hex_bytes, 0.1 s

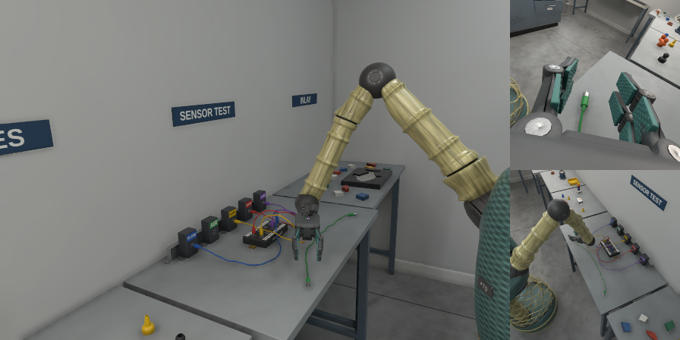R 143 498 995, -13 35 -93, -99 -1 13, 56. Base. Camera 590, -1 23 97, 100 4 0

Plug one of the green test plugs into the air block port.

7FA7FD8158008008007F9800800800
